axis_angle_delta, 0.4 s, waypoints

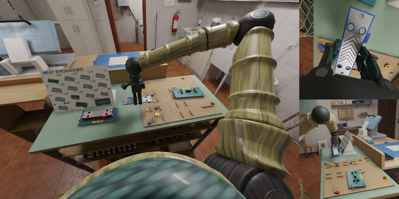R 590 -105 129, 1 2 -100, 99 -16 0, 55. Base. Head -19 46. Camera 126 -28 597, 66 -23 -71, -33 -94 0

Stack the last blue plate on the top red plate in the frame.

position: 2.5 14.0 0.0; rotation: -0.60 0.35 -0.72 0.8; gripper: 4.6
base: 0.0 0.0 0.0
